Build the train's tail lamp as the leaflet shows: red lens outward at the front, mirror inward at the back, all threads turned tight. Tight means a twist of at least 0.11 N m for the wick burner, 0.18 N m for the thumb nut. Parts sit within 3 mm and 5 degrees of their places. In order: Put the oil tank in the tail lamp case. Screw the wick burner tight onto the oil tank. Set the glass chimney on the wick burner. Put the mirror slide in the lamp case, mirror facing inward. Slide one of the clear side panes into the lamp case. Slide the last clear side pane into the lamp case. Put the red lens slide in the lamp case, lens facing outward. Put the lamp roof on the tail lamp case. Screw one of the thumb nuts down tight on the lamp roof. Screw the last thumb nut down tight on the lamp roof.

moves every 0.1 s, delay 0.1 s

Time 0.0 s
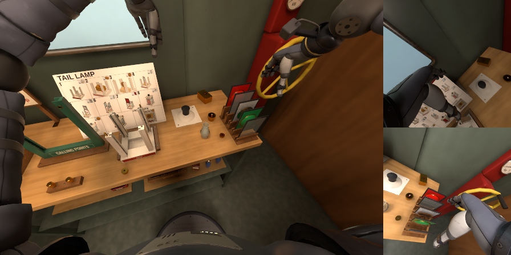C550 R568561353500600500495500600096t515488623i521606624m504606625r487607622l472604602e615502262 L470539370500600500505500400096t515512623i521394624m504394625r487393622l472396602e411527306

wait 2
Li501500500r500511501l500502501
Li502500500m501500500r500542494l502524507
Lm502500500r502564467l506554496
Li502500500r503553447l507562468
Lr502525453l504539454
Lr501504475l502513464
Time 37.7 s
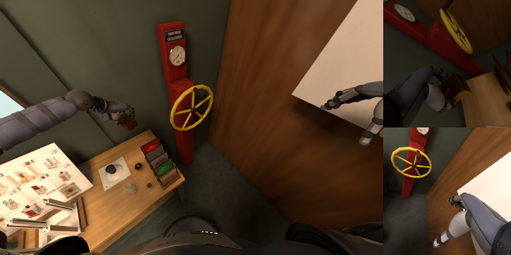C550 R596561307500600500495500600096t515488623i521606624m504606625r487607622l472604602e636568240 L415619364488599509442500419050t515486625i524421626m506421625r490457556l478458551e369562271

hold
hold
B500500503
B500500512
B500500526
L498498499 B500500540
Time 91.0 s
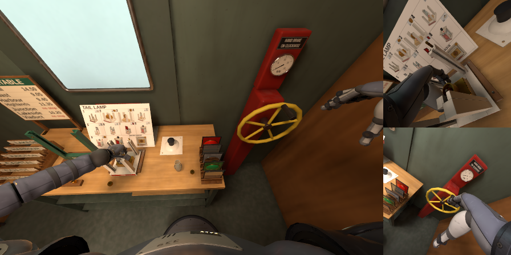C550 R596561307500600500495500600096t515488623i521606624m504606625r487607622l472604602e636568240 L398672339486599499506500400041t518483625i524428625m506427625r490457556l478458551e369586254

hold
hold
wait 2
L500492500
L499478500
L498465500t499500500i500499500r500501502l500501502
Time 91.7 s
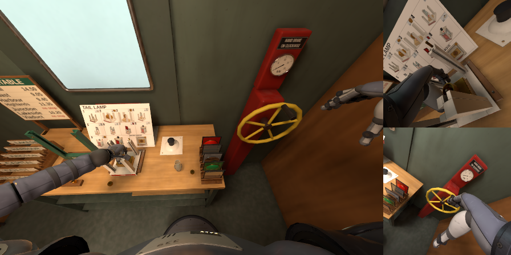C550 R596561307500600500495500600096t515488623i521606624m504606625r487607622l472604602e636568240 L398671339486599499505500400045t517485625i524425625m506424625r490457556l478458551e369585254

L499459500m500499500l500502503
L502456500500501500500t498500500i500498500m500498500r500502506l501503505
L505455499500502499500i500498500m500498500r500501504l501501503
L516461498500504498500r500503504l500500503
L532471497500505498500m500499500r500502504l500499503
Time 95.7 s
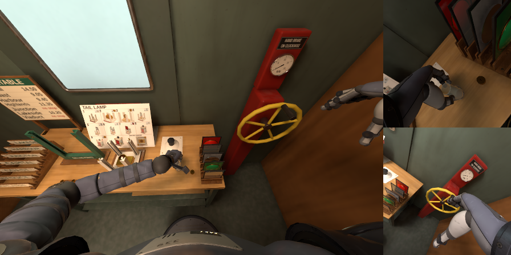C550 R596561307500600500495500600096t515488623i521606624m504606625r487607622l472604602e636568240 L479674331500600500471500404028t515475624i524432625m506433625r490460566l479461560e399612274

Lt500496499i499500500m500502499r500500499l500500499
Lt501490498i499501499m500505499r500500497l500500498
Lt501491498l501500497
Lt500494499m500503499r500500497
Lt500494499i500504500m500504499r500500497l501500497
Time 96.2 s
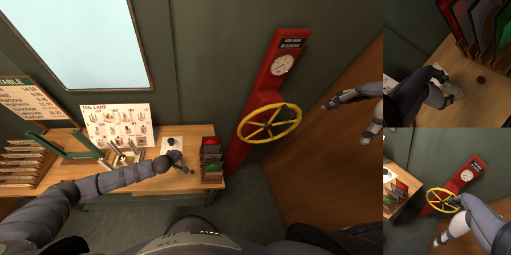C550 R596561307500600500495500600096t515488623i521606624m504606625r487607622l472604602e636568240 L479674331500600500471500404026t515474624i523432625m506433625r490460564l479461558e399612274

Lt500492499r500500497
Li500504499r500500497l500500498
Lt500490498i500504499m500505499r500500497l500500498
Li499505499m500506498l500499498
Lr500499497l500499498
Lt501490498l500499498
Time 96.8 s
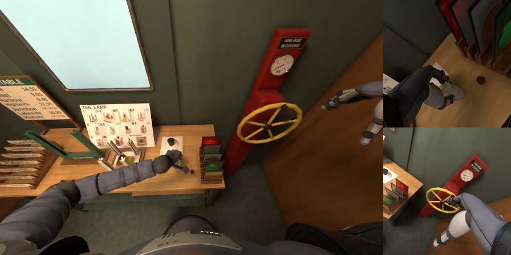C550 R596561307500600500495500600096t515488623i521606624m504606625r487607622l472604602e636568240 L479674331500600500471500404026t515474624i524433625m506433625r490460559l479460554e399612274

L498492500t501489497l500499498
L496477500500499500500r499499499
L489463502500497500500l500499499
L479457502500496500500i500506498m500506498r500499499
L469457503500496500500t500487497m500507498r500498499e473475499
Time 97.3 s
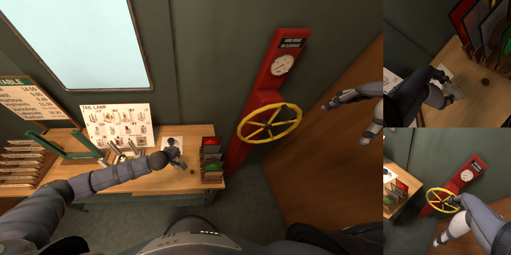C550 R596561307500600500495500600096t515488623i521606624m504606625r487607622l472604602e636568240 L475663331500600500474500403025t515474624i523433626m506434625r490459557l478459551e396609274

L463461503500496500500e470471496
L459465504500495500500
L457468504500495500500t501487497
L455470504500496500500
L454472504500496500500
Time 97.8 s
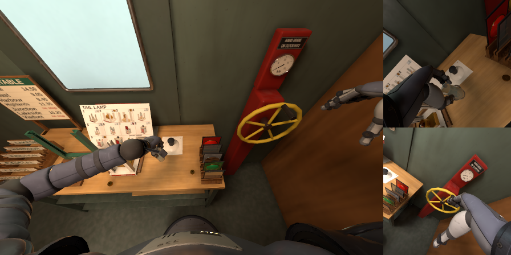C550 R596561307500600500495500600096t515488623i521606624m504606625r487607622l472604602e636568240 L454643333500600501482501402025t515474624i524433625m507434625r490457556l478458551e380594270

L453474504500496500500
L452475505499495500500
L451477505499495500500
L450480505500496500500
L448485505500496500500
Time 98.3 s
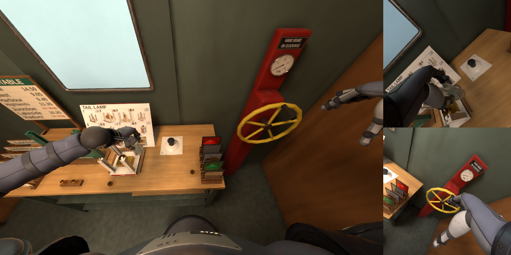C550 R596561307500600500495500600096t515488623i521606624m504606625r487607622l472604602e636568240 L428630335500600500490500400025t515474624i524433625m507434625r490457556l478458551e367578258

L447491505500495500500
L449504504500495501500
L455520504500496501500
L465535503500496500500
L478545502500495500500
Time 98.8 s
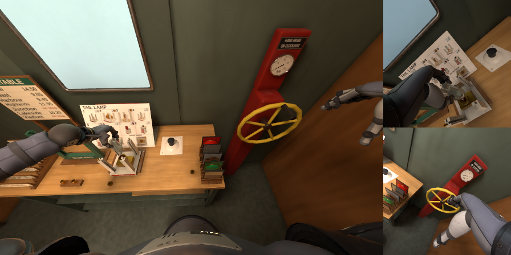C550 R596561307500600500495500600096t515488623i521606624m504606625r487607622l472604602e636568240 L402632338500600500499500400025t515474624i524433625m507434625r490457556l478458551e362566246

L489545501e503513506
L497537500500498500500
L500522500
L501510499
hold
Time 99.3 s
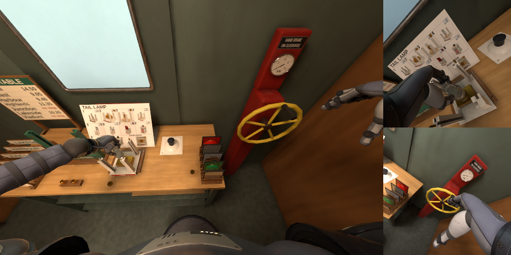C550 R596560307500600500495500600096t515488623i521606624m504606625r487607622l472604602e636567240 L398651338500600500503500400025t515474624i524433625m507434625r490457556l478458551e363572247

hold
Lt502487497m499507497
hold
hold
L500499501
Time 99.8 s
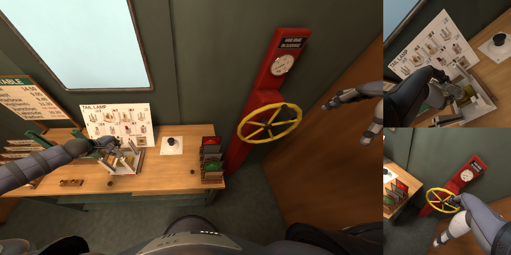C550 R596560307500600500495500600096t515488623i521606624m504606625r487607622l472604602e636567240 L398651338500600500503500400025t516474624i524433625m506434625r490457556l478458551e363572248

hold
hold
L500500500
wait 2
L500502499
L500505499
L500506499
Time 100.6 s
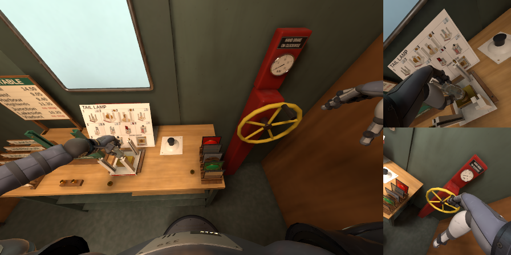C550 R596560307500600500495500600096t515488623i521606624m504606625r487607622l472604602e636567240 L398651338500600500503500400025t516474624i524433625m506434625r490457556l478458551e363572248

L499506499
L499506499
L500506500
L500505500t500487497
L500505500
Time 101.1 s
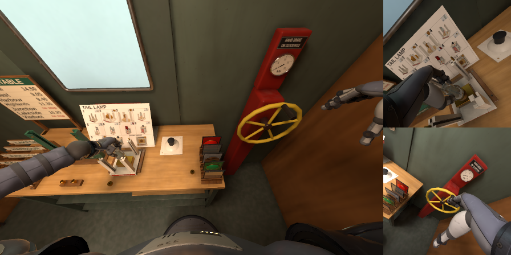C550 R596560307500600500495500600096t515488623i521606624m504606625r487607622l472604602e636567240 L398654338500600500503500400025t516474624i524433625m506434625r490457556l478458551e364574248

hold
hold
Lt500488497m500506498
Lt500494499i499503500m500503499
Lt500501500i500499500m500499500
Lt500502500i500498500m500498500
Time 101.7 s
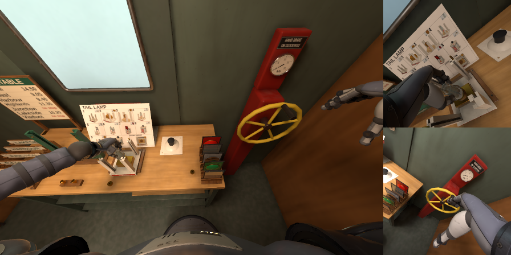C550 R596560307500600500495500600096t515488623i521606624m504606625r487607622l472604602e636567240 L398655338500600500503500400026t516474624i524433625m506434625r490457556l478458551e364574248

Lt500503500i500497500m500497500
Lt500503500i500496500m500496500
Lt500506500i500494500m500493500r500501502l500501501
L500500500r500503504l501503503
Lt499504500r500502506l501502505
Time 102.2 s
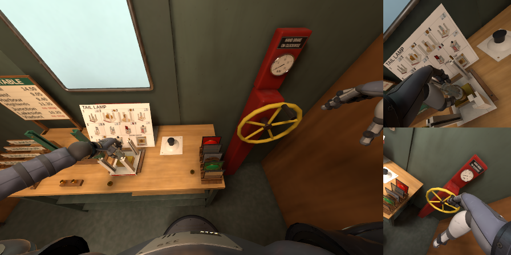C550 R596560307500600500495500600096t515488623i521606624m504606625r487607622l472604602e636567240 L398656338500600500503500400037t516480624i524427625m506428625r490458557l478459552e364574248

Lm500498500r500501504l500501503
Lr500500502l500500502
Lr500500502l500500502
Lt500498500r500500504l501500504
L500490500t500490500i500509500m500509500r500500504
L500476500t500497500i499501500m500501500
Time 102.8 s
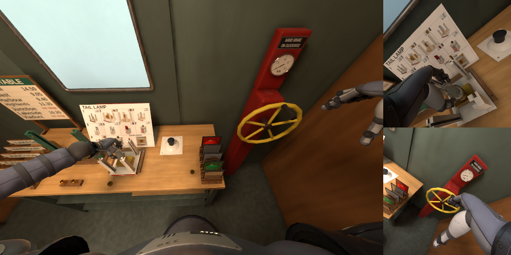C550 R596560307500600500495500600096t515488623i521606624m504606625r487607622l472604602e636567240 L398655338500600500503500400041t515481624i524425625m506425625r490460564l479461558e364574248

L511468500t500493499i499503500m500503500r500500499l500500499
L528470498501500500500t500496500i500505500m500505500r500500501l500500501
L543477498t500496500i500504500m500504500
L551487497501500500500t500497500i500505500m500505500r500500501l500500501
L553494498t500499500i500501500m500501500
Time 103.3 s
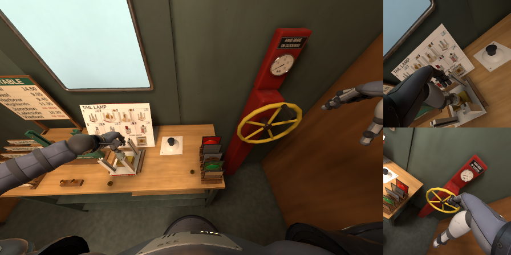C550 R596560307500600500495500600096t515488623i521606624m504606625r487607622l472604602e636567240 L411641338500600501503501400025t515473624i524433625m506432625r490460566l479461560e363572249

L553497497501500500500t500495498i500503499m500503499r500500498l500500498e514524524
L554497497t500499500i500502500m500502500r499500500l501500500e518525528
L554496497501500500500t500497500i500502500r500500499l501500500
L554497497t500494499i499503499m500503499r500500498l500499498
L554497497501500500500t500502500i500499500m500499500r500500501l500500501
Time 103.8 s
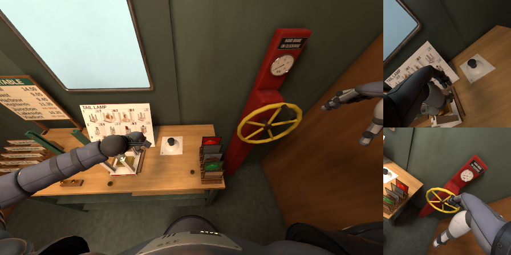C550 R596561307500600500495500600096t515488623i521606624m504606625r487607622l472604602e636568240 L440640336500600503503503400019t515470624i524436625m506435625r490460565l479461559e372586262

L554497497501500500500t500502501i500499501m500500501r500500501l500500501
L553497497501500500500l500500501e538524532
L553497498501500500500e541521532
L554497497501500500500e545519530
L554496497501500500500e547517527
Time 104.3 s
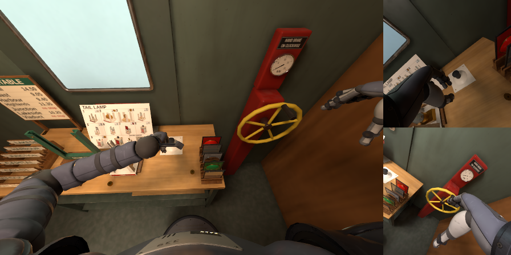C550 R596561307500600500495500600096t515488623i521606624m504606625r487607622l472604602e636567240 L469638335500600505503505400020t515471625i523435626m506435626r490460566l478461559e391600279

L553496497501500500500e549515524
L553497497501500500500e551512521
L554497497501500500500e552509519
L554497497501500500500e552506516
L553497496501500500500e552503513
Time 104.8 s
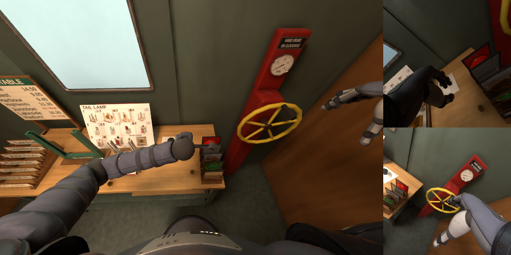C550 R596561307500600500495500600096t515488623i521606624m504606625r487607622l472604602e636567240 L498636333500600507504507400020t515471625i523435626m506436626r490460566l478461559e418608292

L553499497501500500500e551501509
L552502497501500500500e550500505
L544508497e541501501
L531514498501500499500e527500499
L517513499e513499501
